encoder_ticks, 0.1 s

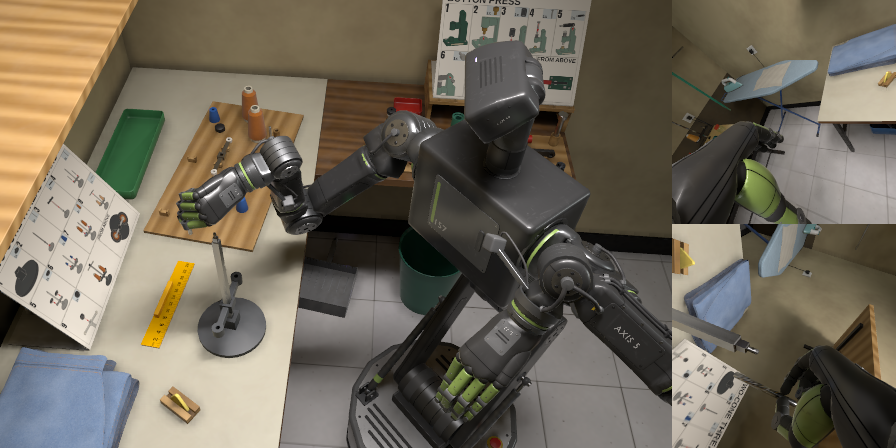R joints 39 23 -1 130 7 -99 -58, 513 -347 390, 55 -73 -39, 79 61 -1, 0, tips 17 35 107, 19 53 108, 7 44 67, -10 41 60, -22 41 54. L joints 124 70 -74 129 98 -100 60, 342 258 447, 0 -1 -100, -100 0 0, 96, tips 15 12 123, 21 -106 124, 4 -106 125, -13 -107 122, -28 -104 102. Torso joints 467. Base. Camera 793 489 1311, -41 -52 -75, -80 60 2
2490,2314,2039,3530,2126,926,1390,0,17,35,107,19,53,108,7,44,67,-10,41,60,-22,41,54,3462,2847,1201,3518,3162,905,2729,96,15,12,123,21,-106,124,4,-106,125,-13,-107,122,-28,-104,102,467,0,0,2048

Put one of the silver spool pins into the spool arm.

2503,2268,1943,3500,2042,946,1432,0,17,38,105,20,50,106,7,44,68,-10,42,60,-21,41,54,3463,2847,1201,3518,3163,905,2729,96,15,12,123,21,-106,124,4,-106,125,-13,-107,122,-28,-104,102,467,0,0,2048
